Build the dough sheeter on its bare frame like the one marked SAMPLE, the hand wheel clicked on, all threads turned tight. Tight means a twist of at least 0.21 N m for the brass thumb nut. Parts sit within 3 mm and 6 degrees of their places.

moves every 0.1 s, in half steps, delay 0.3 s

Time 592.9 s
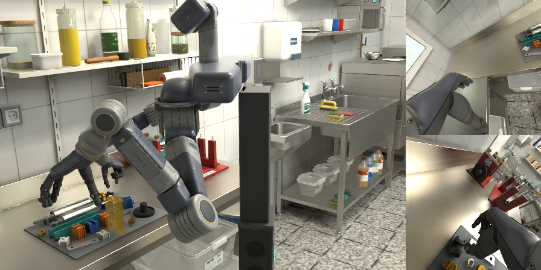C516 R393680702500600500552500585024t515519624i515574626m506543575r490540566l478539560e449599689 L417607487500600500598500480096t515512623i521394624m504394625r487393622l472396602e488617478

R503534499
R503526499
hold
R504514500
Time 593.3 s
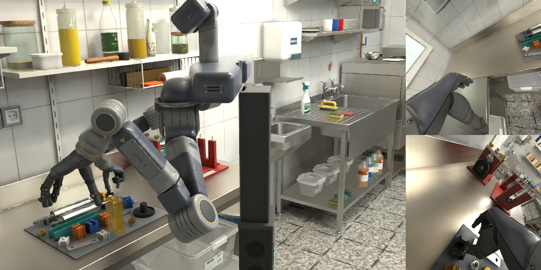C516 R393687703500600500554500584024t515519624i515574626m506543575r490540566l478539560e449602687 L418607487500600500598500480096t515512623i521394624m504394625r487393622l472396602e488617478

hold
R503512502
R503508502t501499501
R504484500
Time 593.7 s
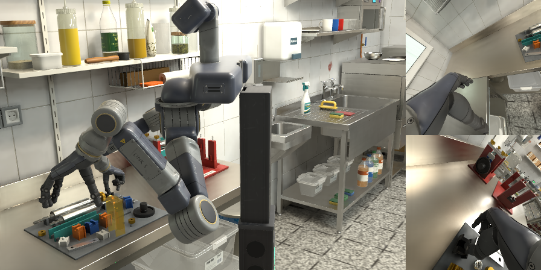C516 R393689703499600500554500584024t515520624i515574626m506543575r490540566l478539560e448604685 L418608487500600500598500480096t515512623i521394624m504394625r487393622l472396602e488617478

R503458499
R488438488e496464511
R475440472500498500500e481466493
R476472470500496500500e475486479
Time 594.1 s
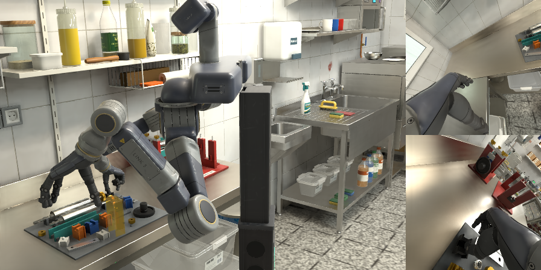C516 R393688703500600500553501585024t515520624i515574626m506543575r490540566l478539560e449603686 L417608487500600500598500480096t515512623i521394624m504394625r487393622l472396602e488617478

R484508479
R493516492
hold
hold
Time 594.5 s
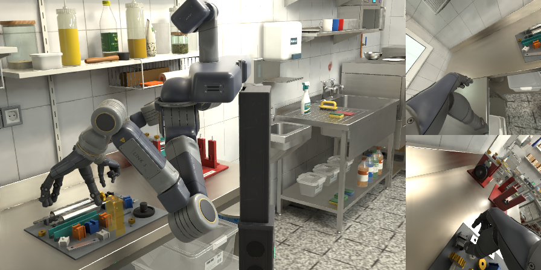C516 R389678699499600500552500585025t515519625i515574626m506543575r490540566l478539560e446598686 L418607487500600500598500480096t515512623i521394624m504394625r487393622l472396602e488617478

hold
hold
hold
R504496500507498511500
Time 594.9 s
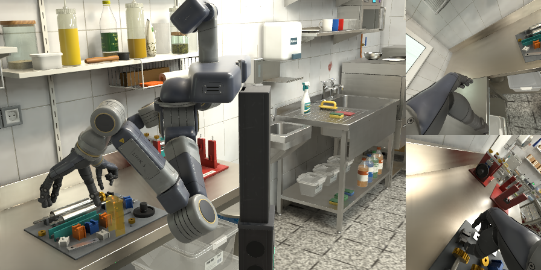C516 R387680698500600500552500585025t515519625i515574626m506543575r490540566l478539560e445599684 L417608487500600500598500480096t515512623i521394624m504394625r487393622l472396602e488617478

R507492500515498522500
R512492500517498531500
R513494501518496533500
R513502501516496528500e525502524
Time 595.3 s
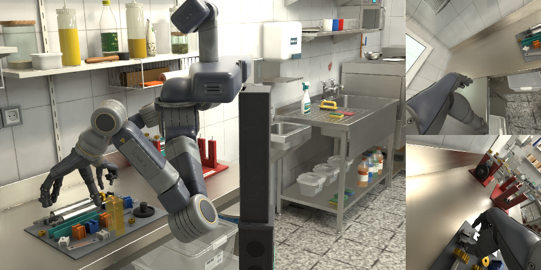C516 R387679698497600502551500586025t515519625i515574626m506543575r490540566l478539560e446599685 L417608487500600500598500480096t515512623i521394624m504394625r487393622l472396602e488617478

R510508499511498520500e514502513
hold
R501502498501500503500
hold
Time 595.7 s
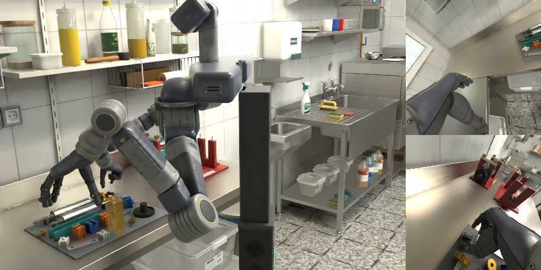C516 R389678698475596515549500587025t515519625i515574626m506543575r490540566l478539560e453599693 L418607487500600500598500480096t515512623i521394624m504394625r487393622l472396602e488617478

hold
hold
hold
R502498504
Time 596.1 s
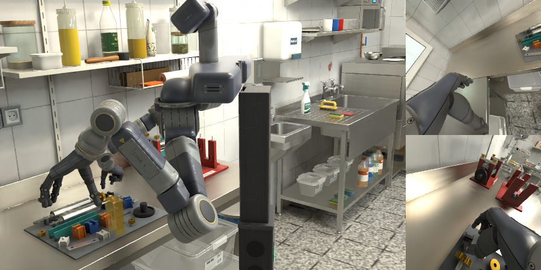C516 R389679698470594517549500587025t515519625i515574626m506543575r490540566l478539560e454599694 L417607487500600500598500480096t515512623i521394624m504394625r487393622l472396602e488617477

R502500504
hold
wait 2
R502500501
R502506501
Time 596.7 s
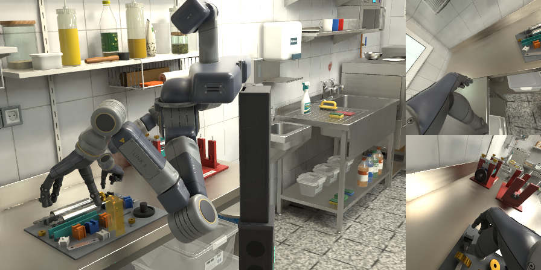C516 R389679698470594517549500587025t515519625i515574626m506543575r490540566l478539560e454599694 L417607487500600500598500480096t515512623i521394624m504394625r487393622l472396602e488617478

R503510499500498500500
R503510499
R503510499
R502510501
R502510501
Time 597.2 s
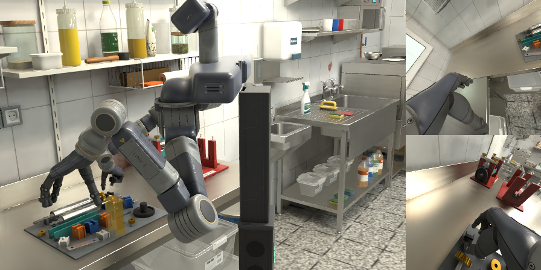C516 R389681698470594517549500587025t515519625i515574626m506543575r490540566l478539560e454600693 L417607487500600500598500480096t515512623i521394624m504394625r487393622l472396602e488617478

R503510499
R503510499
R502510501
R502510501
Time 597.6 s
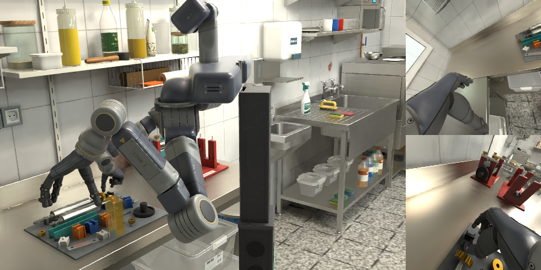C516 R389683698470594517548500587025t515519625i515574626m506543575r490540566l478539560e454602692 L417607487500600500598500480096t515512623i521394624m504394625r487393622l472396602e488617478

R502510501
R502510501
R502510501
R503512499
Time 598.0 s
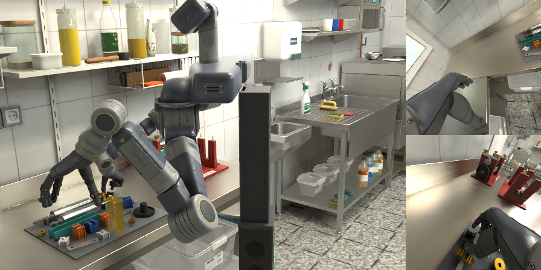C516 R389686698470594517548500587025t515519625i515574626m506543575r490540566l478539560e454603691 L417607487500600500598500480096t515512623i521394624m504394625r487393622l472396602e488617478

R503512499t499499500
R503506499502498501500
hold
R502498501500500500500
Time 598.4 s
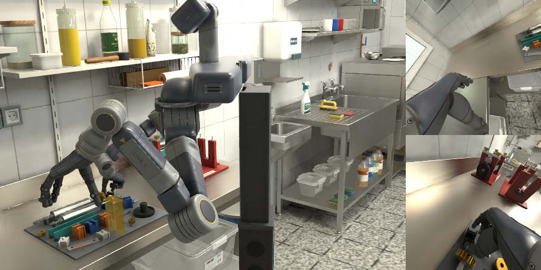C516 R389688698470594516549500587023t516520625i515574626m506543575r490540566l478539560e454604690 L418607487500600500598500480096t515512623i521394624m504394625r487393622l472396602e488617478

R502498501
Rt500505500i500494500
hold
Rt500505500i500494500
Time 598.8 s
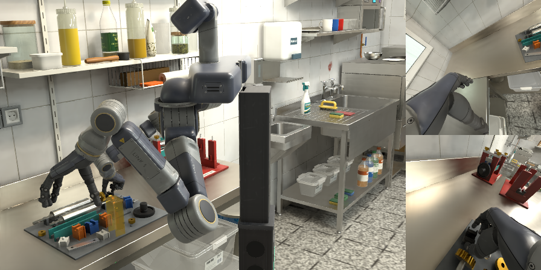C516 R389689698470594517548500588024t515520625i515574626m506543575r490540566l478539560e454605690 L417607487500600500598500480096t515512623i521394624m504394625r487393622l472396602e488617478

Rt500502500i500494500
Rt500499500i500494500
Rt500501499i500498499
Rt501509498i501493498m500500499r500500499l501500499
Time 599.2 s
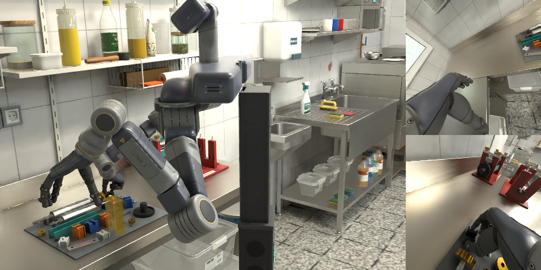C516 R388689698470594517548500588017t515524625i515568626m506543575r490540566l478539560e454605690 L417607487500600500598500480096t515512623i521394624m504394625r487393622l472396602e488617477

Rt502517496i502488496m500500497r500500497l501500497
R502492501t502520495i502484495
R502468501t501518496m500500497r500500497l501500497e500480512
R506444506499496502500i502483495m500500497r500500497l501500497e509466528
R526440522499476502500m500500497e543456557
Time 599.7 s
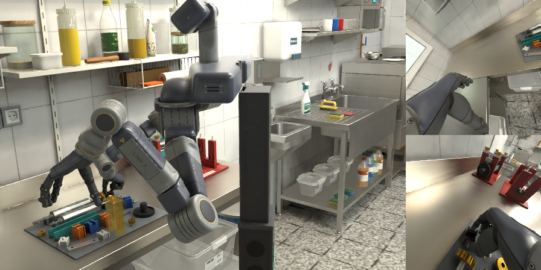C516 R389689698470594517548500588014t515526624i516566625m506543573r490540564l479539558e454605690 L417607487500600500598500480096t515512623i521394624m504394625r487393622l472396602e488617478

R548450542500456500500t502517495m500500497r500500497l500500498e578450577
R557468549500442500500m500500497r500500497l500500498e601456577
R557488549500436500500e615472565
R554498546500434500500m500500497r500501498l500501498e620474552
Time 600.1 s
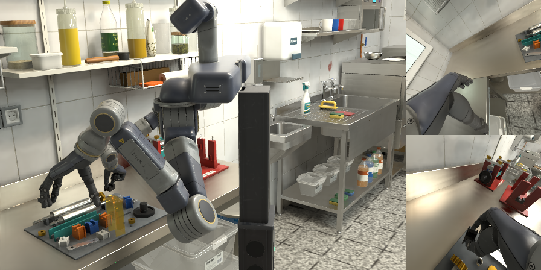C516 R392678701468594513537500593014t514526624i515566625m506544569r490540561l479539555e458598697 L417608487500600500598500480096t515512623i521394624m504394625r487393622l472396602e488617478

R549500543500434500500e605460538
R548502542500434500500m500500497e593452527
R548506542500434500500m500501498r499501499l500501499e592462517
R548510544500432500500e583466509
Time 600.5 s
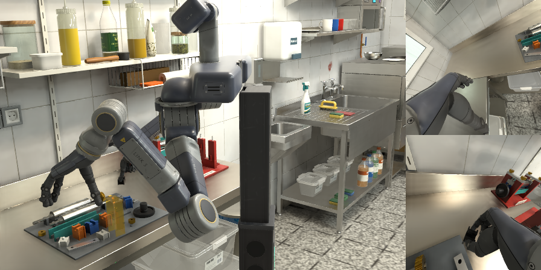C516 R403676711466594497490500599014t515526624i515566625m507544566r491540558l479540553e482591712 L418607487500600500598500480096t515512623i521394624m504394625r487393622l472396602e488617478

R552514546499434502500e558466504
R551526548499444502500m500501499r500502499l500501499e530478501
R546540541500456500500
R527546521500474500500
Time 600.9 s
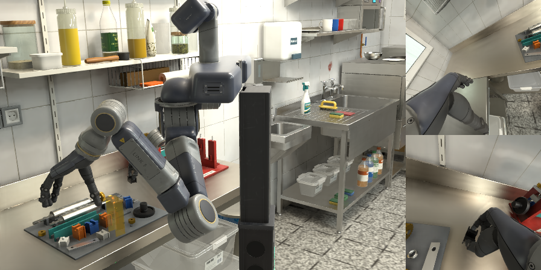C516 R414678720472594481443500582014t515526624i515566625m507545563r490541557l478541552e502582715 L417607487500600500598500480096t515512623i521394624m504394625r487393622l472396602e488617478

R509542505
R499522497
hold
hold
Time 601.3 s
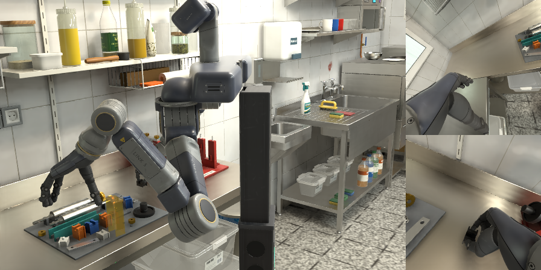C516 R422687726478594474423500564014t515526624i515566625m507545563r490543556l478542551e506582715 L417607488500600500598500480096t515512623i521394624m504394625r487393622l472396602e488617478

R503498499
R503498499499500502500
R501502498498498503500
R500504496497498505500
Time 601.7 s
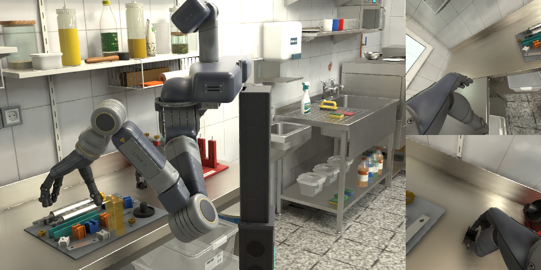C516 R422689726478594474423500564014t515526624i515566625m507545563r490543556l478542551e506585715 L417607487500600500598500480096t515512623i521394624m504394625r487393622l472396602e488617478

R500506496
R501506498
hold
hold
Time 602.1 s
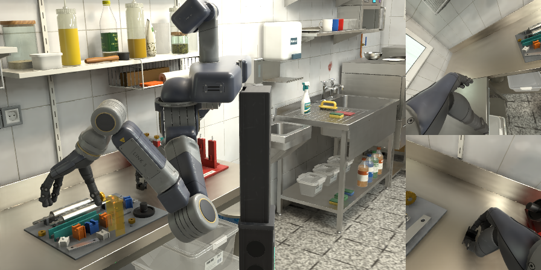C516 R421690726476593472422499563014t515526624i515566625m507545563r490543556l478542551e508587714 L417607487500600500598500480096t515512623i521394624m504394625r487393622l472396602e488617478

hold
hold
hold
R502498497
hold
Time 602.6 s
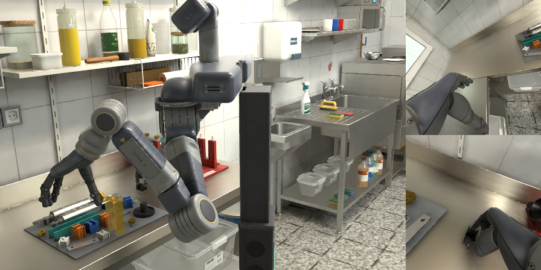C516 R421691725476593472422499563014t515526624i515566625m507545563r490543556l478542551e508589714 L417607487500600500598500480096t515512623i521394624m504394625r487393622l472396602e488617478

R501498498
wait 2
Rt501512497i502488496
Rt500503499i500496499
Rt500499500i500501500
Rt500498500i500502500
Rt500497500i500503500
R501500498t500496500i500505500m500500501
Rt500493500i500507500m500499505r500498503l500499501
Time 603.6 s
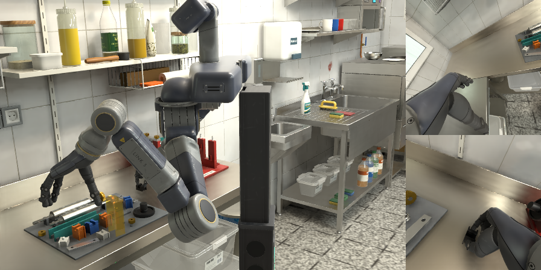C516 R421691725476593472422499563017t515525624i515567626m507545563r490543556l478542551e508589714 L417607487500600500598500480096t515512623i521394624m504394625r487393622l472396602e488617478

Rt500495500m500499506r500498506l501498505
Rm500500506r500499505l500498504
Rm500500506r500500503l501499506
R503492499m500499505r500500502
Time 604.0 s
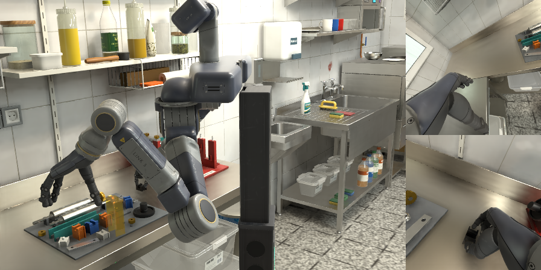C516 R421691725476593472422499563025t514520624i515574626m507545565r490541557l478541551e508589714 L417607487500600500598500480096t515512623i521394624m504394625r487393622l472396602e488617478

R503472499t501500500m500499504r500500502l501499504
R503450499500502500500r500500502l500500502
R501434498503510499500r500500502l500500501
R501428498505518496500r500500502
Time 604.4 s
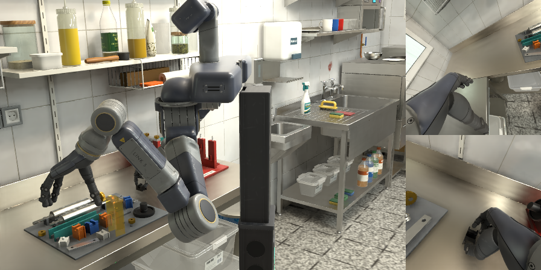C516 R421690725476593472422499563027t514518624i515576625m507544573r490541562l479540558e508588714 L417607487500600500598500480096t515512623i521394624m504394625r487393622l472396602e488617478

R504440498505520496500
R502460497505518496500
R502480497r500499501
hold
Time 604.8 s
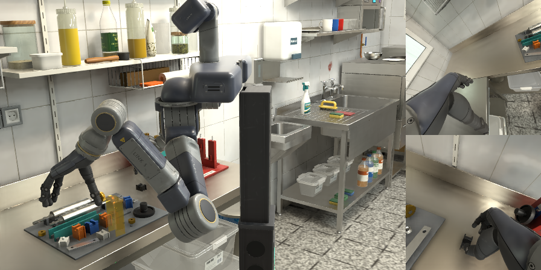C516 R421676725475594477429498570027t515518624i515576625m507544574r490541565l479539559e509576715 L418607487500600500598500480096t515512623i521394624m504394625r487393622l472396602e488617478

hold
hold
hold
Rt500496501i501505501m499500506r500500501
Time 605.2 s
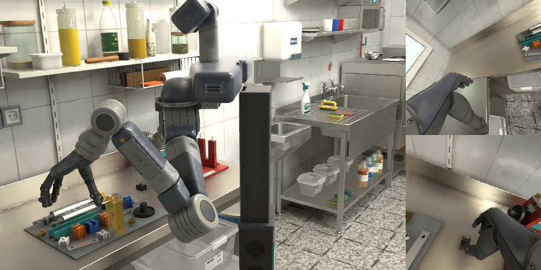C516 R421672725475595480433498574027t515518624i515576625m507544574r490540566l479539559e509571715 L417607487500600500598500480096t515512623i521394624m504394625r487393622l472396602e488617478

Rt500487502i502516502m499503523r500499515l501497507
Rt500477500i504521500m498526543r498510540l501501528
Rt500475498i505523497m498550543r497543553l497527547
Rt500482497i504516497m499558527r496568539l491561537
Rm500535508r499551516l492559517
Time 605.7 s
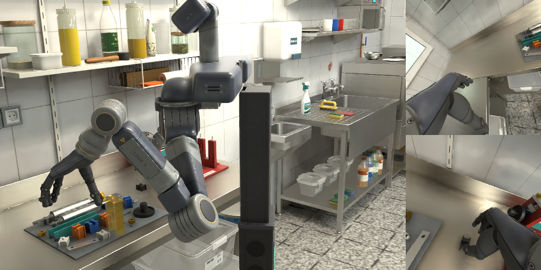C516 R421672725475595480433498574034t515513625i515582627m506543582r490539569l479538561e509571715 L418607487500600500598500480096t515512623i521394624m504394625r487393622l472396602e488617478

Rm500519500l496539496
Rr501510498l500515494
Rm500505500l501507496
R500498500502510497500t500512501i500488501m500490500r500494499l501491504e486494501
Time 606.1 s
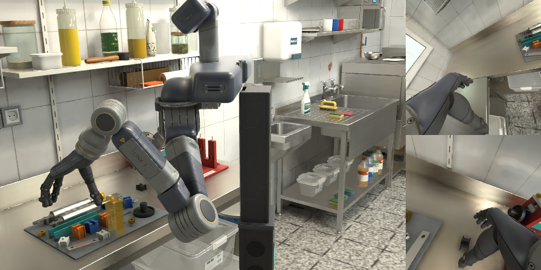C516 R421672725475595480433498574096t515489623i520606624m504599626r487597624l472589609e509571715 L417607487500600500598500480096t515512623i521394624m504394625r487393622l472396602e488617478

R500496500507530492500t500517501i500484501m500487500r500489500l500490505
R498498499510546487500t500515501i501486501m500488500r500489500l500490504e477516503
R499506497510558483500t500513500i501488500m500488500r500488500l500488502e474548501
R500512496508562479500t500514500i500488500m500488500r500489500l500488500
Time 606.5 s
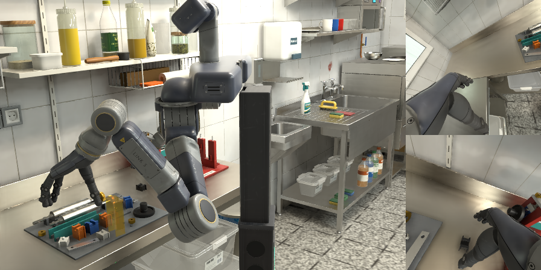C516 R421672725476595481435499576096t515490623i520603625m504604625r487604622l472600605e508571716 L418607487500600500598500480096t515512623i521394624m504394625r487393622l472396602e488617478

R500514496506564478500t500514500i500489500m500488500r500489500
R498512499504564477500t500511500i500489500m500488500r500488500l500498499
R498514499501566478500t500502500i500495500m500494500r500489500l500497500
R498514499500566477500t500502500i500496500m500495500r500495500e410534476
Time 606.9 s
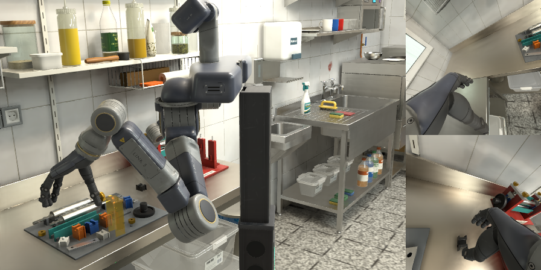C516 R421674725483598496470499595061t515510624i521584625m504587625r487587622l473582610e501579716 L417607487500600500598500480096t515512623i521394624m504394625r487393622l472396602e488617478

R500514500497564477500i500498500m500499500r500497500e413530470
R499512502494562478500t501512498i500493499m500497499
R499514502491560479500t500502500i500498500m500499500
R499518502491550483500t501511498i500494499m500496500
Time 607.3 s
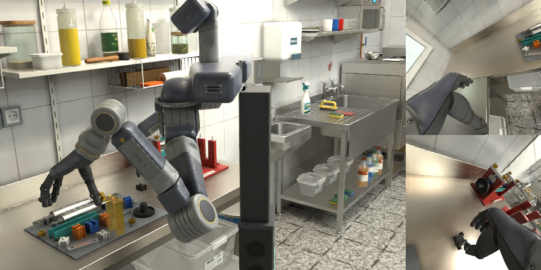C516 R421677725500600501518499598043t515518624i521575625m504576625r488575622l473577609e483586712 L417607487500600500598500480096t515512623i521394624m504394625r487393622l472396602e488617478

R502522501494534490500t499495501i500503501m500499501
R503520502498518496500i500503500
R503510502m500501500
hold
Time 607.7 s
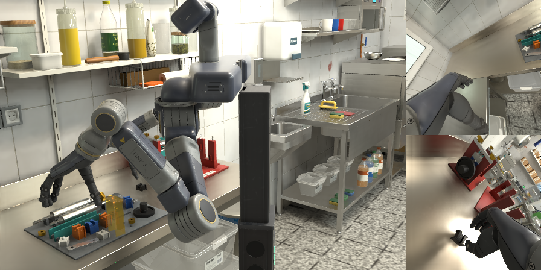C516 R421680725513599492558499581032t515525624i521570625m504574625r488574622l473576609e468594705 L417607487500600500598500480096t515512623i521394624m504394625r487393622l472396602e488617478

hold
hold
hold
hold
